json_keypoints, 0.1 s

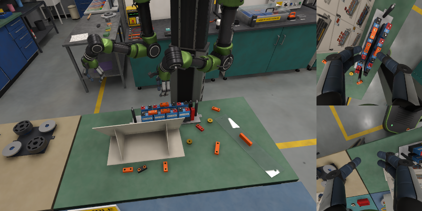R 340 -440 264, 0 0 -100, -31 95 0, 38, tips 0 -28 146, 12 26 147, -12 26 146. L 316 -15 269, 12 -14 -98, -68 -74 2, 34, tips 0 26 145, 12 -25 147, -12 -25 147. Base. Camera 973 317 859, -64 -35 -69, -42 91 -7
{"right": {"points": [339.4, -440.0, 384.5, 348.7, -467.0, 264.5, 330.7, -412.3, 264.5], "thumb": [0.0, -28.3, 145.9], "index": [11.5, 26.4, 146.6], "middle": [-11.5, 26.5, 146.5]}, "left": {"points": [301.8, 1.5, 386.8, 298.1, -35.2, 269.5, 334.4, 4.3, 268.2], "thumb": [0.0, 25.9, 145.3], "index": [11.5, -24.7, 146.6], "middle": [-11.5, -25.0, 146.7]}, "base": [0.0, 0.0, 0.000]}

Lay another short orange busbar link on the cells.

{"right": {"points": [339.7, -440.0, 384.4, 348.8, -466.9, 264.4, 330.9, -412.5, 264.5], "thumb": [0.0, -28.2, 145.9], "index": [11.5, 26.5, 146.5], "middle": [-11.5, 26.6, 146.4]}, "left": {"points": [352.5, 24.6, 423.3, 361.2, -19.2, 308.8, 390.0, 25.8, 306.3], "thumb": [0.0, 25.9, 145.1], "index": [11.5, -24.1, 146.9], "middle": [-11.5, -25.3, 146.6]}, "base": [0.1, -0.1, 0.000]}
